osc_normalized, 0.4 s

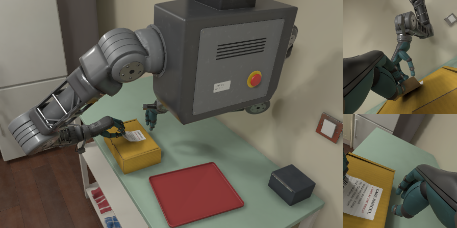R 383 9 114, 4 11 -99, 98 -20 2, 24, tips 15 27 125, 21 66 125, 4 66 125, -13 67 122. L 381 143 115, 2 -77 -64, -2 64 -77, 0, tips 15 -41 122, 21 -52 124, 4 -54 124, -12 -49 121. Base. Camera -599 487 865, 73 -43 -53, -48 -87 5

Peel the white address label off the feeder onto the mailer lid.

[0.000, 0.000, 0.000, 0.000, 0.000, 0.000, 0.50, 0.000, 0.000, 0.000, 0.000, 0.000, 0.000, 0.000, 0.000, 0.000, 0.000, 0.000, 0.000, 0.001, 0.013, -0.051, 0.000, 0.000, 0.000, 1.00, -0.012, 0.012, 0.007, 0.000, 0.014, -0.007, 0.000, 0.000, 0.000, 0.000, 0.011, 0.000, 0.000, 0.000, 0.000]
